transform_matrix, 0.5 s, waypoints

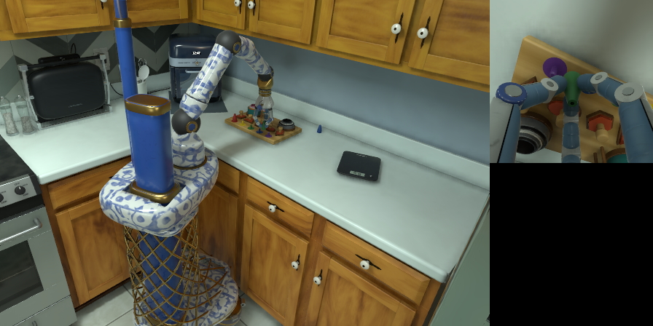R 492 -171 87, -1 -5 -100, 42 91 -4, 13, tips 0 -14 146, 14 7 146, -13 7 146. Base. Camera -1049 -700 795, 81 32 -50, 40 -92 4
matrix: -0.907 0.421 -0.006 0.492 0.421 0.906 -0.047 -0.171 -0.014 -0.045 -0.999 0.087; gripper: 0.013; thumb: 0.000 -0.014 0.146; index: 0.014 0.007 0.146; middle: -0.013 0.007 0.146
base: 0.000 0.000 0.000

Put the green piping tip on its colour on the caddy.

matrix: -0.926 0.376 0.007 0.533 0.376 0.926 -0.041 -0.095 -0.022 -0.035 -0.999 0.082; gripper: 0.000; thumb: 0.000 -0.008 0.143; index: 0.002 0.002 0.141; middle: -0.003 0.002 0.141
